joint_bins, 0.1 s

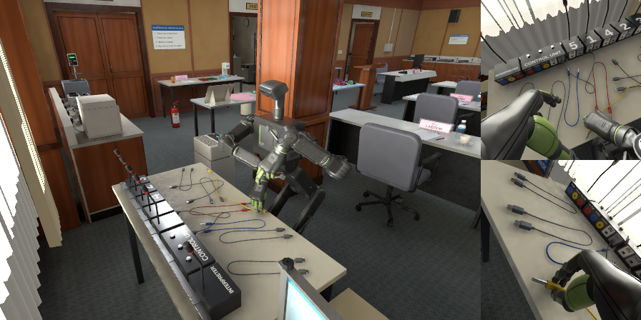R joints 84 -20 -105 86 -133 72 -90, 343 256 824, -2 2 -100, 88 48 -1, 7, tips 15 32 125, 24 54 126, 6 55 125, -10 43 56, -22 42 51. L joints 71 76 -36 106 -78 102 -137, 380 345 1079, -33 -36 -87, -93 -1 36, 96, tips 15 12 123, 23 -106 124, 6 -106 125, -10 -40 66, -21 -39 60. Torso joints 366. Base. Camera 1115 1196 1642, -52 -75 -40, -82 57 0

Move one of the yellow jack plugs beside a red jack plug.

128 128 128 127 128 128 127 0 128 128 128 128 128 128 128 128 128 128 128 128 128 128 128 128 128 128 128 128 128 128 255 128 128 128 128 128 128 128 128 128 128 128 128 128 128 128 128 128 128 128
